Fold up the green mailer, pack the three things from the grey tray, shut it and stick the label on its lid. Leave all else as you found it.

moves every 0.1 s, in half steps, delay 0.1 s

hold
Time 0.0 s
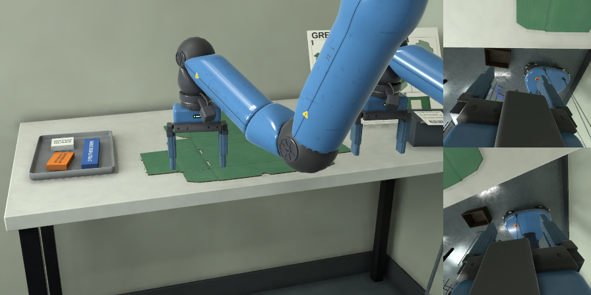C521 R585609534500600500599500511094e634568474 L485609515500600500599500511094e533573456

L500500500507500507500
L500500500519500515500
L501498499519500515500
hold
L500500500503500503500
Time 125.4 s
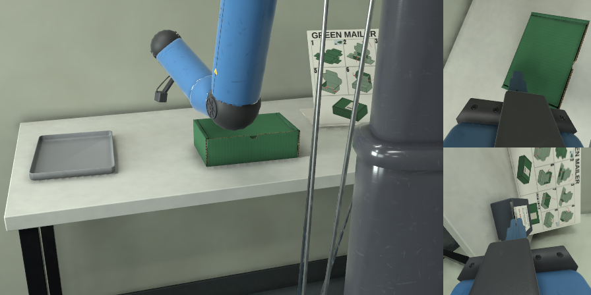C521 R641607590464539585499409542000e620570475 L492599591543576549543530415000e504568493

R500484497
R499466501497496500500
R495444517494490500500
R485430535493484499500
R458436540493482499500
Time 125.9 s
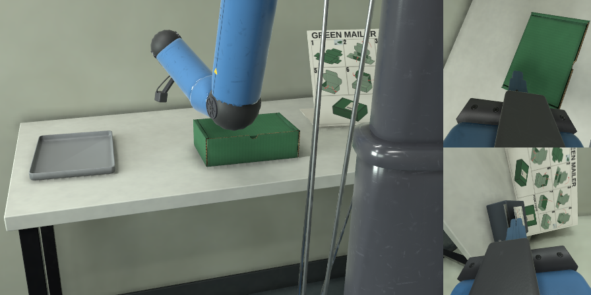C521 R641601592461541582498410544000e621570476 L492599591543576549543530415000e504568493

R430450539493484499500
R402470530496488499500
R385486522
R378494515500496500500
R377494513499494501500
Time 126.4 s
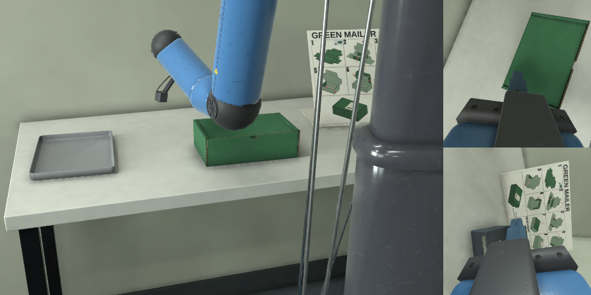C521 R620590601452546575491412548000e623570481 L492599591543576549543530415000e504568493

R379496511499494501500
R379498508500496500500
R378500500500496500500
R376500490501496501500
R377502480504496501500
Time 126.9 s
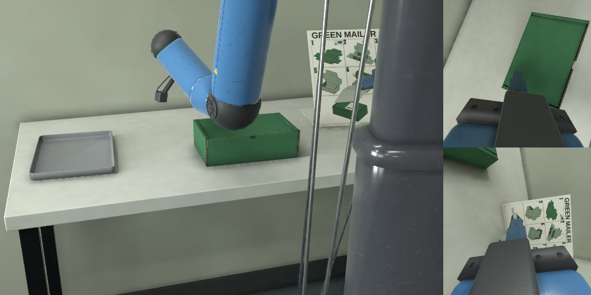C521 R586589604449546572489413548000e620570481 L492599591543576549543530415000e504568493

R380506471504498501500
R384508464506498503500
R386510458507498501500
R388510454507500501500
R387510451507500504500
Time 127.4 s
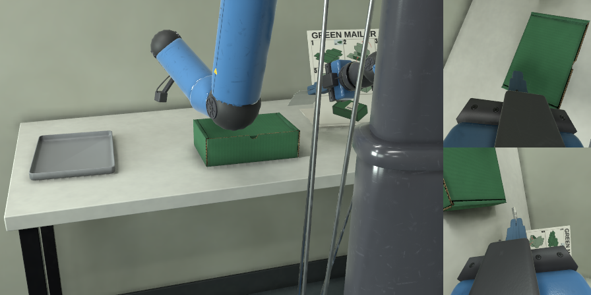C521 R553590596447543573489411544000e618570480 L492599591543576549543530415000e504568493

R386510450507498504500
R390510451507498501500
R408508459507500501500
R429506468
R462504482
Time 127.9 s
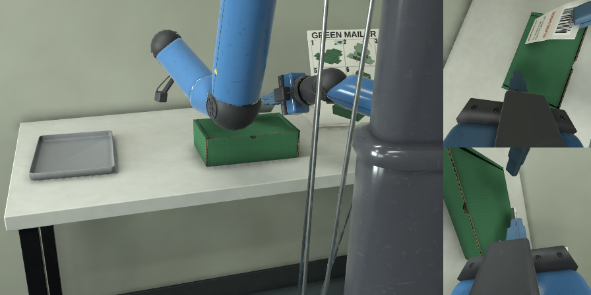C521 R524593583447536576490408537000e613569483 L492599591543576549543530415000e504568493

hold
hold
hold
hold
hold
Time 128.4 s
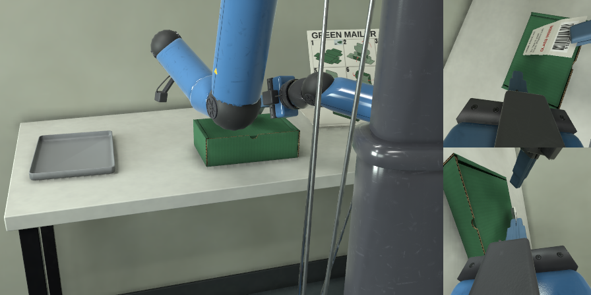C521 R519593580446536576491408537000e611569484 L492599591543576549543530415000e504568493

R503514503 L514502505
R506530503 L530504514
R506538497 L546506521
R505538488 L556506524
R505536486 L569510525
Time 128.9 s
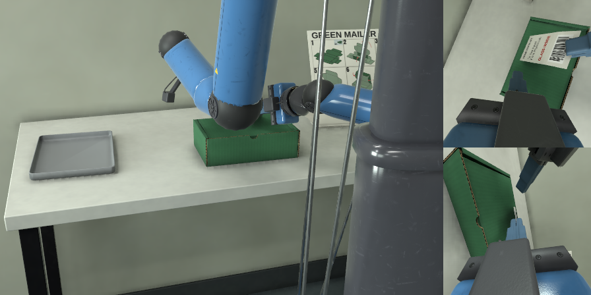C521 R520599581446536576491408537000e611569484 L497600594543576549543530415000e505568493

R504532487 L576516523
R501518493 L565522518
L546528512
L523526505
L506522500
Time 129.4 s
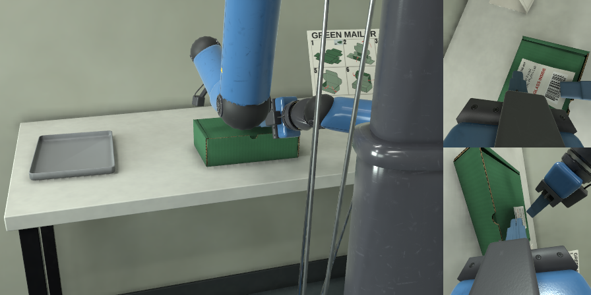C521 R520605578446536576491408537000e612569483 L515605600542576549543530415000e508568494

L500516500
L501514499
hold
hold
hold
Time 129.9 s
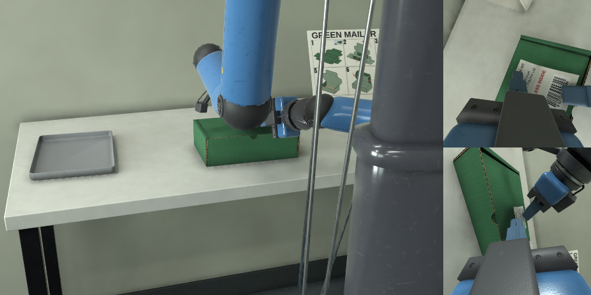C521 R520605578446536576491408537000e612569483 L515608600543576549543531415000e509568493

R501500499500500500518
R501498499 L500512500
R500498497
R503496494
R508494480497500500500 L500512500
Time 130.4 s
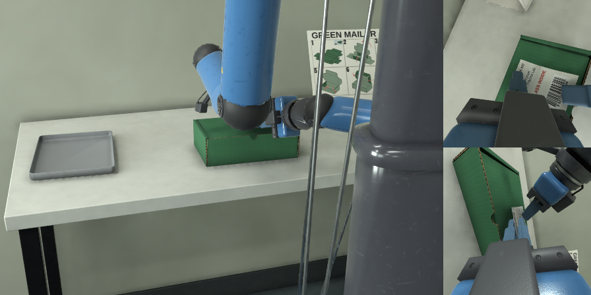C521 R520605578446536576491407537016e612569483 L515608600543576549543530415000e509568493

R510494468496500499500
R512494460493500499500
R517492461491500498500 L500512500499500501500
R537486474490500496500
R557480488487500496500 L500510497
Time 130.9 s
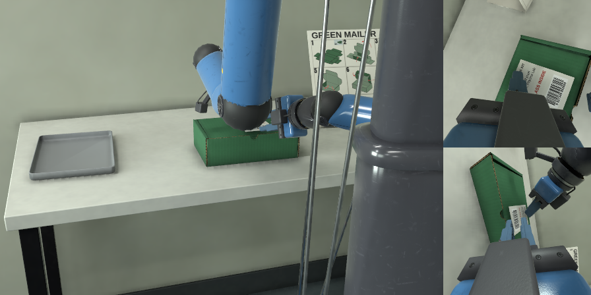C521 R524603569447540575490409541018e618570477 L515608600543576550543531415000e509568493

R566476493486500498500 L502492491
R566476493486500498500 L505476480
R561478493487500496500 L510478463
R549480494490500496500 L512494451
R527488495 L510510463
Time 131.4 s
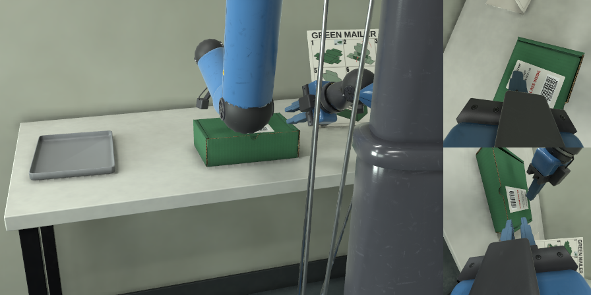C521 R541597566448551569487416552018e627569469 L516605596542576549543530415000e510569489

L504518484
L500522497
L500518500
R501500501499500501500 L501492493
L503474481
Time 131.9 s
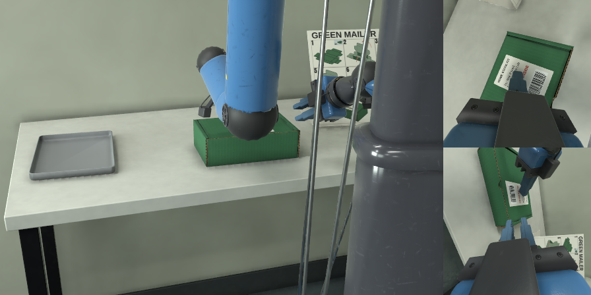C521 R544595566449553568486417554018e628569467 L518608590542576549543531415000e511569484

L508478464
L513496450
L510514463
L505522486
R499500501 L500524497
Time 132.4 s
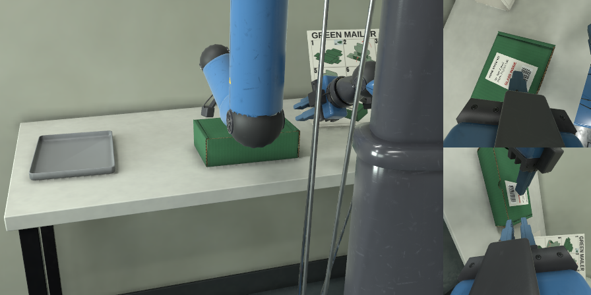C521 R544595565448553567487417555018e628569467 L520606582542576549543531415000e513570475

L500518500
L500514500
hold
hold
hold
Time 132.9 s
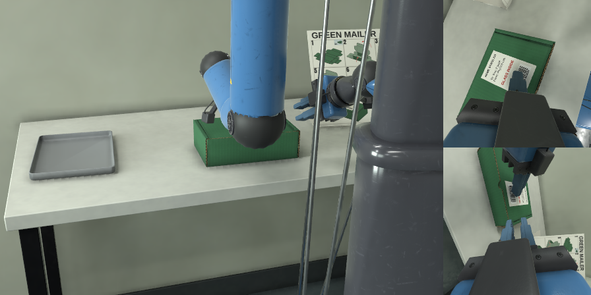C521 R544595565448553567487417555018e628569467 L520609581543576550543531415000e513570475

hold
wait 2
R497502503
hold
hold
R500500503
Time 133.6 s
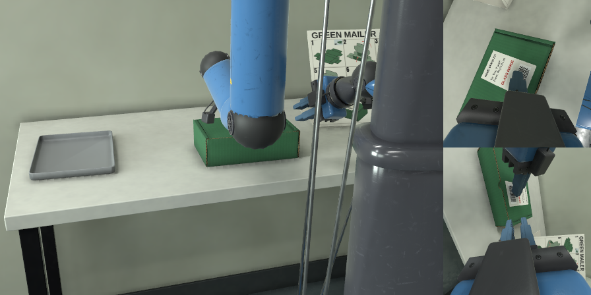C521 R544595566448553567487417555018e628569467 L520609581543576550543531415000e513570475

hold
R500498503500500500532 L496496499497500500540
R503494503 L487466496497500500540
R506488503 L462442495500500500540
R510486501 L427440488500500500540
R508486500 L403448482500502500538
R507488501 L393452481
